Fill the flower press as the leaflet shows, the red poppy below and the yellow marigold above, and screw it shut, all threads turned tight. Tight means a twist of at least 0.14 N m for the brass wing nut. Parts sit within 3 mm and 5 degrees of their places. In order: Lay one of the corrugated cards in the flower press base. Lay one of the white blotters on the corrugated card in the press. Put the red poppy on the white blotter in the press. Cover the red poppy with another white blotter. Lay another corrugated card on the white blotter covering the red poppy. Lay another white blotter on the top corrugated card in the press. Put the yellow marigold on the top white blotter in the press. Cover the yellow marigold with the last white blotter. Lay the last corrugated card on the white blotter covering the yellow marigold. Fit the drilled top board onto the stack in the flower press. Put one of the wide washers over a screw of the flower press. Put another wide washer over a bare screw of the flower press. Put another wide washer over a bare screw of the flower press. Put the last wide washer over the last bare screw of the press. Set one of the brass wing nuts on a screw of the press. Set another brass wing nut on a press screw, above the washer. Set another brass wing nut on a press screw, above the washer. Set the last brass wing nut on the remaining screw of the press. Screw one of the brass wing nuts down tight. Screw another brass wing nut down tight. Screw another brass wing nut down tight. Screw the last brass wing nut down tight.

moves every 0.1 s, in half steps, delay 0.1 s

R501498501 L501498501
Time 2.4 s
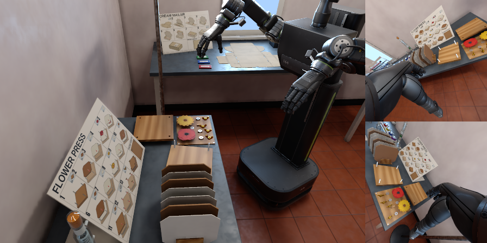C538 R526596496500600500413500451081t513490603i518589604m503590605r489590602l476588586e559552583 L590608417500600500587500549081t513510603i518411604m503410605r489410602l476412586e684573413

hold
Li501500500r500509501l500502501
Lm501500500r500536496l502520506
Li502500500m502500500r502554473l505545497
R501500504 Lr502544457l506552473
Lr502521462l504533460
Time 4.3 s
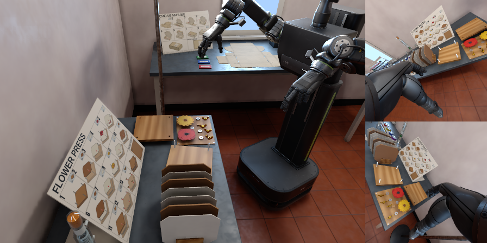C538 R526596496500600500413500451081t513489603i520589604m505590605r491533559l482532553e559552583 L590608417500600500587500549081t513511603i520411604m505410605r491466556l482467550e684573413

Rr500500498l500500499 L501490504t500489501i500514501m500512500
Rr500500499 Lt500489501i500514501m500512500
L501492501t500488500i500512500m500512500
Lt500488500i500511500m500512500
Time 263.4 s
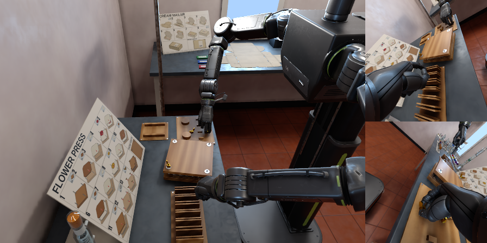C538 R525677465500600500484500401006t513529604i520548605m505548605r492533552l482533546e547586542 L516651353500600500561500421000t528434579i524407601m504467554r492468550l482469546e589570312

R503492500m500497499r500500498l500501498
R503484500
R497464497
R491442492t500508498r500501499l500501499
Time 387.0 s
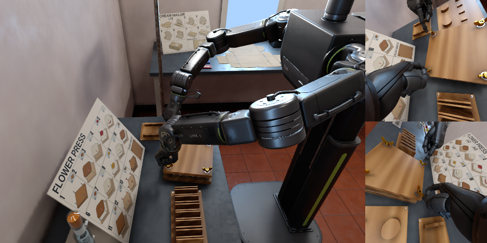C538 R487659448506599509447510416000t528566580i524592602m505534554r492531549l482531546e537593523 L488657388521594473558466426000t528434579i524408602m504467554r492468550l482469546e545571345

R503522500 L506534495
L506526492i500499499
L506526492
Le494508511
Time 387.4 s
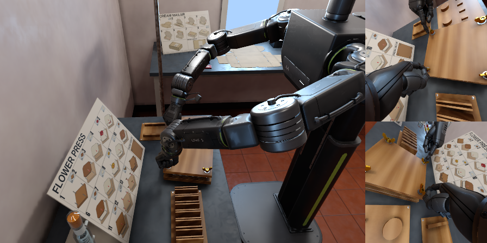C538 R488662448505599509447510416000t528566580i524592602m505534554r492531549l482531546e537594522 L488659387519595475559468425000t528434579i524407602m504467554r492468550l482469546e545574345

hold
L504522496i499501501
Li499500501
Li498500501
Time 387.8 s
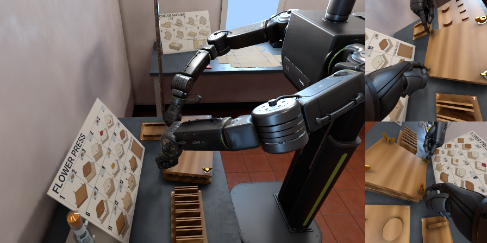C538 R488662448505599509447510416000t528566580i524592602m505534554r492531549l482531546e537595522 L488660387518596477559470425000t528434579i526408602m504467554r492468550l482469546e546574344

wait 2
Li497500500
hold
R497502500
R496502498
Li497500500
Li496500500
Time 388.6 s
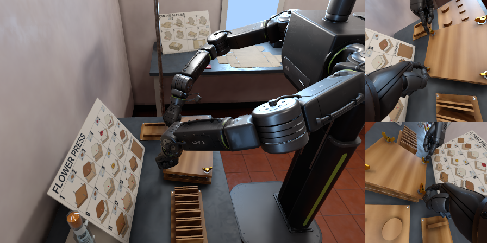C538 R488663448505599509447510416000t528566580i524592602m505534554r492531549l482531546e537595522 L488660387518596477559471425000t528434579i525408602m504467554r492468550l482469546e546574344

hold
Li496501501
hold
R500500500
R501498504
R504496510
R506496513 L506522495
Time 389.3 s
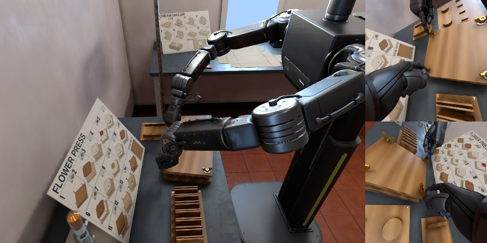C538 R488662448505599509447510416000t528566580i524592602m505534554r492531549l482531546e537595522 L488660387518596477559471424000t528434579i525408602m504467554r492468550l482469546e546574344

R508498515
R511500512
R512502511 Li496501501
R515502508
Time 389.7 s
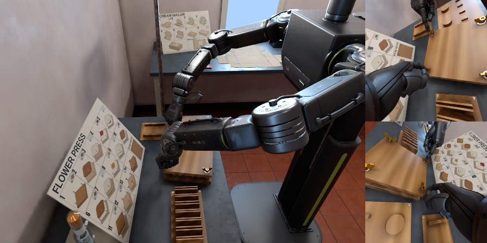C538 R489662450505599509447510416000t528566580i524594601m505534554r492531549l482531546e538595524 L488660387518596477559471424000t528434579i524408602m504467554r492468550l482469546e546574344

R517502507
R518500503i500497501 Li496501500
R518500500i501496502
R519500494i502495502
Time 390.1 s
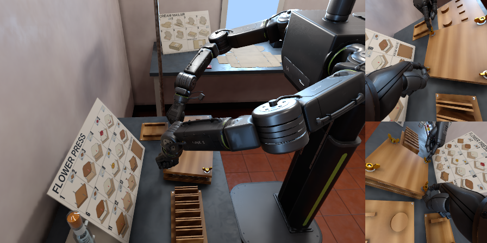C538 R491662451505599509447510416000t528566580i523595601m505534554r492531549l482531546e539595526 L488660387518596477558471424000t528434579i524408602m504467554r492468550l482469546e546574344

R516500491i502495502
R515502487i503496501
R512502484i503497501
R510502481i504498500
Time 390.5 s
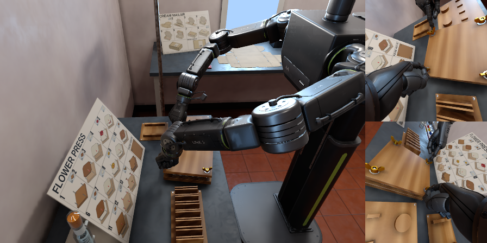C538 R494662450505600508447510416000t528566580i522590603m505534554r492531549l482531546e540595527 L488660387518596477558470424000t528434579i524408602m504467554r492468550l482469546e546574344

R507500481i504500500
R503500479
R498500480
R493500480i502503499
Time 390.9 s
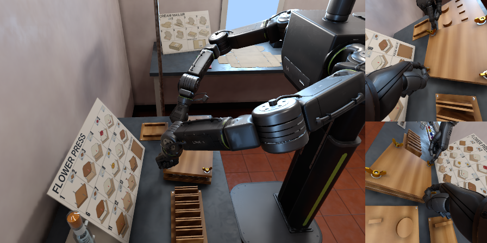C538 R495662447505599509447510416000t528566580i525588603m505534554r492531549l482531546e539596526 L488660387518596477558470424000t528434579i524408602m504467554r492468550l482469546e546574344

R490500482 Li496501501
R487500482i501504499e488494481
R485500486i501505498
R482500489i500506498
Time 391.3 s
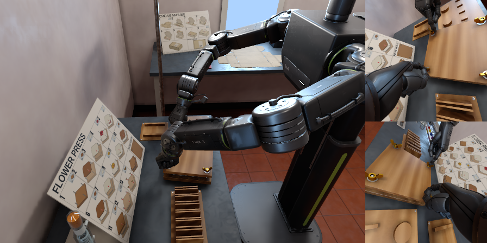C538 R494662445506599509447510416000t528566580i525587604m505534554r492531549l482531546e538596523 L488660387518596477558470424000t528434579i524408602m504467554r492468550l482469546e546574344

R481502493
R479502497i500508497
R479502503i499508497
R481500506i499508497
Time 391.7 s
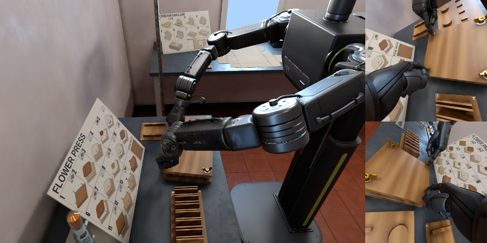C538 R491662444506599509448510415000t528566580i526591602m505534554r492531549l482531546e537595521 L488660387518596477558471424000t528434579i524407602m504467554r492468550l482469546e546574344

R482500510
R485500510i497503499
R486502515
R490502516i496500500
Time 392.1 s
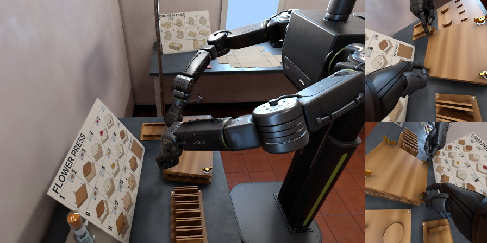C538 R489662445505599509448510415000t528566580i526597600m505534554r492531549l482531546e537595521 L488660387518596477558471424000t528434579i524407602m504467554r492468550l482469546e546574344

R495502518i496498501
R497502518 Li497501500
R500502518i497497501
R505502517i498496501 Li497502500
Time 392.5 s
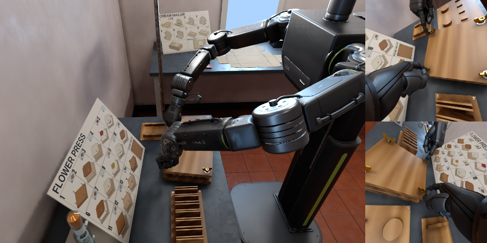C538 R488662448505599509448510415000t528566580i524597600m505534554r492531549l482531546e537595522 L488660387518596477558471424000t528434579i524407602m504467554r492468550l482469546e546574344

R509502516
R512502513 Li496503501
R515500511i499494503 Li496501501
R517500507
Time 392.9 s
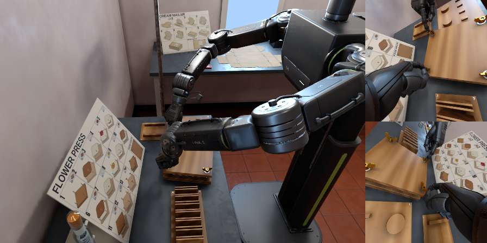C538 R489662450505599509447510416000t528566580i523597600m505534554r492531549l482531546e538594524 L488660387518596477558471424000t528434579i524407601m504467554r492468550l482469546e546574344

R517500504i500493503
R518502500 Li496501501
R519502497i501493502 Li496502502
R517502493 Li496503502
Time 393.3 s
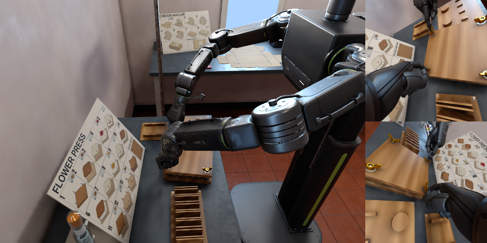C538 R492662451505599509447510416000t528566580i522594601m505534554r492531549l482531546e539594526 L488660387518596477558470424000t528434579i524407601m504467554r492468550l482469546e546574344

R516502488i502495502
R514502485i502496502 Li496502501
R511502482i503497501
R507500481i504500500
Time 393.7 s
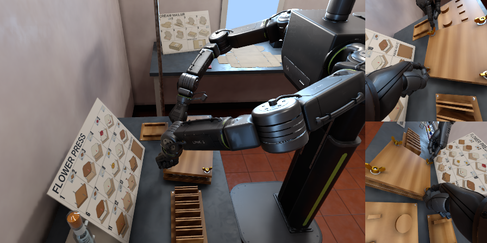C538 R494662449505599508447510416000t528566580i521588604m505534554r492531549l482531546e540595527 L488660387518596477558471424000t528434579i524408602m504467554r492468550l482469546e546574344

R503500479i504500500 Li497501500
R500500479i504501500 Li497500500
R496500480i503502499
R491500481i502504499 Li496501500
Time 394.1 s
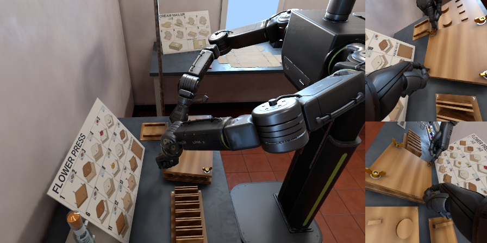C538 R495662447505599509447510416000t528566580i524585604m505534554r492531549l482531546e539595525 L488660387518596477558470424000t528434579i524408602m504467554r492468550l482469546e546574344

R488500484i502505498
R485500486i501506498
R482500489i501507498 Li497502501
R482500492i501509497 Li497503501
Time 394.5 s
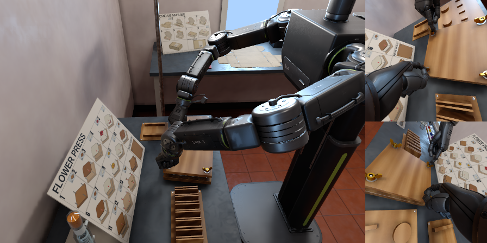C538 R493662445506599509447510416000t528566580i525585604m505534554r492531549l482531546e538596523 L488660387518596477558470424000t528434579i524408601m504467554r492468550l482469546e546574344

R479500494
R479500500i500508497 Li497503502
R480500504i500509497
R481502509i499508497
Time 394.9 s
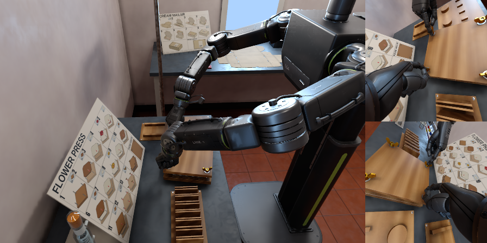C538 R491662444506599509448510415000t528566580i527592602m505534554r492531549l482531546e537596521 L488660387518596477558470424000t528434579i524408602m504467554r492468550l482469546e546574344

R482502510
R487502512i497501499 Li497502501
R489502515
R495502518i496499500
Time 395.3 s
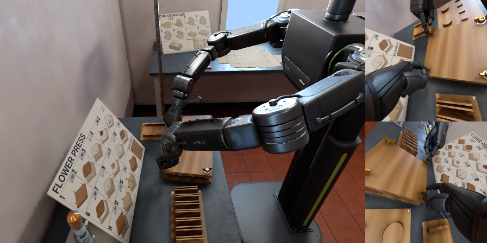C538 R488662445505599509448510415000t528566580i527598599m505534554r492531549l482531546e537596521 L488660387518596477558471424000t528434579i524407602m504467554r492468550l482469546e546574344

R497502518i496500500
Ri496497501
Ri496495502
R498500504i497494503
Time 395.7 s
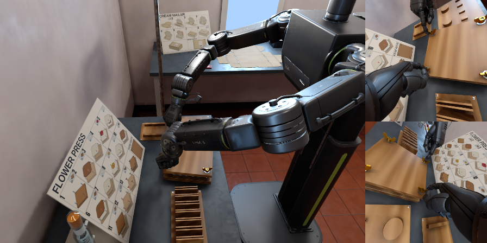C538 R488663448505599509447510415000t528566580i524598599m505534554r492531549l482531546e538595522 L488660387518596477558471424000t528434579i524407602m504467554r492468550l482469546e546574344

Ri498495503
Ri499495502
Li496503500
Ri499495502
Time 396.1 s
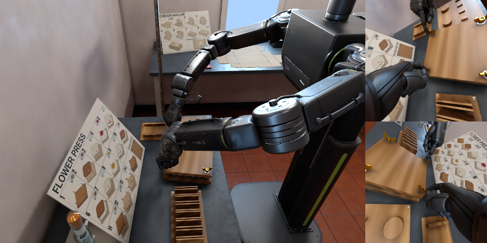C538 R488662448505599509447510416000t528566580i523595601m505534554r492531549l482531546e538595523 L488660387518596477558471424000t528434579i524407602m504467554r492468550l482469546e546574344

hold
Ri500496502 Li496503501
Ri500495502
hold
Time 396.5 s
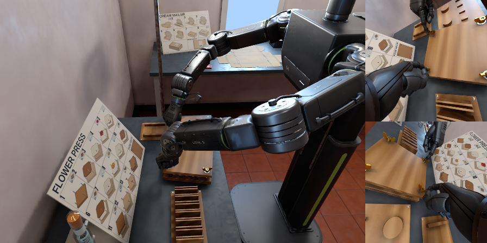C538 R488662448505599508447510416000t528566580i523594601m505534554r492531549l482531546e538595523 L488660387518596477558470424000t528434579i524408601m504467554r492468550l482469546e546574344

Ri500495502
hold
hold
R502502506
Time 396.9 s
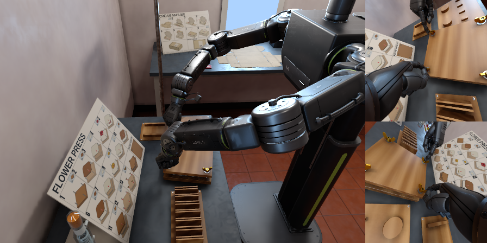C538 R488662448505599508447510416000t528566580i524592602m505534554r492531549l482531546e538595523 L488660387518596477558470424000t528434579i524408601m504467554r492468550l482469546e546574344

R506502510i500496501
R509502513e503494513
R512502513e502490514 Li496502502
R515500511e503494513
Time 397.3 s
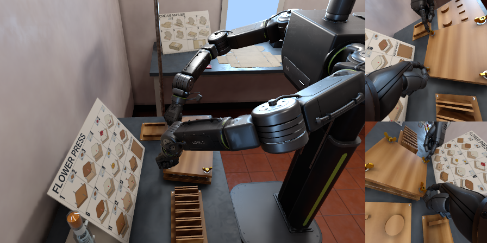C538 R489662450505599508447510416000t528566580i524592602m505534554r492531549l482531546e538595524 L488660387518596477558470424000t528434579i524408601m504467554r492468550l482469546e546574344

R515500508 Li496503502
R517502504i501496501 Li496502502
R517502501
R519502497
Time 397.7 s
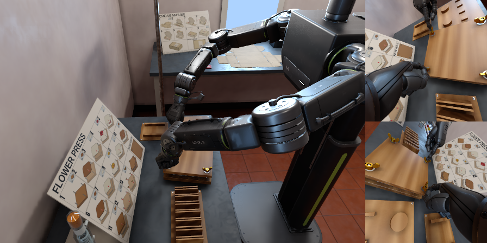C538 R491662451505599509447510416000t528566580i523591602m505534554r492531549l482531546e539594526 L488660387518596477558471424000t528434579i524408603m504467554r492468550l482469546e546574344

R517500493i502496501 Li496505502
R515500490 Li496502500
R512500487 Li496506502
R510502484 Li496505501
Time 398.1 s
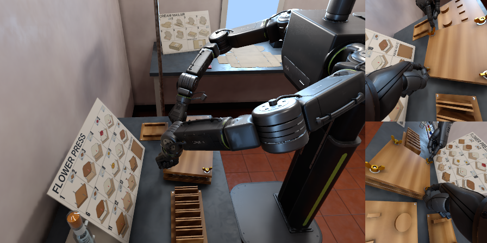C538 R494662450505599509447510416000t528566580i523588603m505534554r492531549l482531546e540595527 L488660387518596477558471424000t528434579i524408603m504467554r492468550l482469546e546574344

R507502481i502500500 Li497503501
R504502480i502502500
R501500480 Li497501500
R497500481i502504499
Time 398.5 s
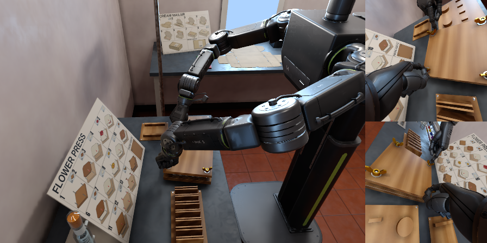C538 R495663448505599509447510416000t528566580i524586604m505534554r492531549l482531546e539595526 L488660387518596477558471424000t528434579i524408603m504467554r492468550l482469546e546574344

R494500481i502504499 Li497500500
R490500482i502505499 Li497501500
R487500485i502506498
R484500488
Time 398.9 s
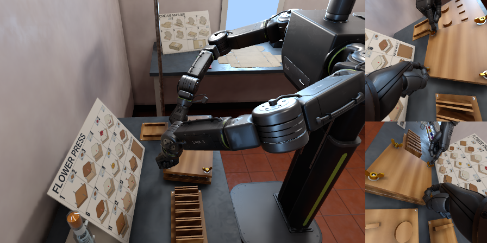C538 R494663445506599509447510416000t528566580i525587604m505534554r492531549l482531546e538596524 L488660387518596477559470424000t528434579i524408602m504467554r492468550l482469546e546574344

R481500490i501506498
R481500493i500507497 Li497502501
R479500497i500508497 Li497503501
R480500502i499507497
